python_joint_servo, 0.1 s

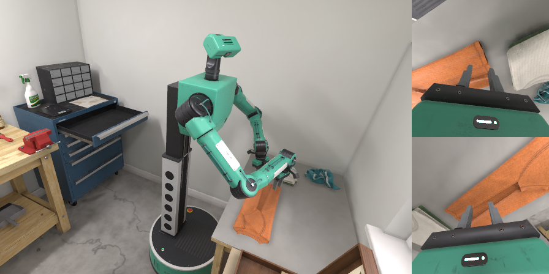R joints 47 7 -71 85 47 -96 -83, 521 60 928, 0 0 -100, -47 -88 1, 38. L joints 32 50 -77 120 29 -76 39, 410 206 875, 24 0 -97, 54 83 14, 38. Torso joints 821. Base. Camera 461 -1053 1740, -31 83 -47, 91 40 10
right.servo_j([0.829, 0.120, -1.246, 1.481, 0.813, -1.673, -1.455])
right.gripper.move(0.038)
left.servo_j([0.566, 0.866, -1.344, 2.100, 0.501, -1.333, 0.684])
left.gripper.move(0.038)
torso.move(0.821)
base.move(0.000, 0.000, 0.000)

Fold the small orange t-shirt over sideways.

right.servo_j([0.864, 0.027, -1.284, 1.355, 0.823, -1.621, -1.594])
left.servo_j([0.545, 0.850, -1.306, 2.088, 0.552, -1.371, 0.780])
